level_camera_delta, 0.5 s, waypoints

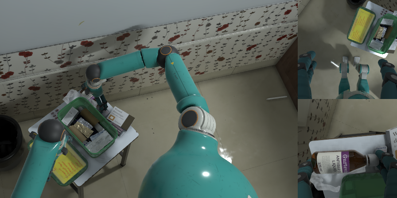R -30 1704 817, 0 100 -1, 67 0 -74, 125, tips 0 -75 144, 12 66 147, -12 67 147. L -130 1343 424, 0 100 0, 46 0 89, 126, tips 0 75 145, 12 -74 147, -12 -74 147. Camera 2189, 11 89 44, 99 -13 0

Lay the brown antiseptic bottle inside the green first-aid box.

R503470503500500500486t500523506i500479502m500478502 L500500500
